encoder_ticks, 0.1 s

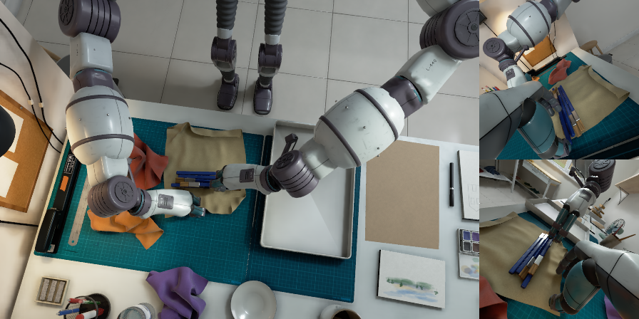R joints 65 21 -48 55 83 -76 -79, 785 -102 31, 1 1 -100, -8 100 0, 49, tips 21 23 154, 30 92 155, 6 93 154. L joints 80 36 -91 81 106 -43 -56, 699 51 53, 1 -6 -100, -10 99 -6, 66, tips 21 -15 153, 30 -101 155, 6 -102 154. Torso joints 529. Base. Camera 924 78 1038, -29 -3 -96, -14 99 1
2784,2286,1497,2678,2990,1188,1151,49,21,23,154,30,92,155,6,93,154,2960,2461,1017,2970,3255,1560,1408,66,21,-15,153,30,-101,155,6,-102,154,529,0,0,2048

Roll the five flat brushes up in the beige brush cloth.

2784,2284,1497,2673,2989,1190,1147,49,21,23,154,29,93,155,6,93,155,2941,2463,1034,2962,3273,1566,1376,79,21,-9,153,30,-107,155,6,-108,154,529,0,0,2048
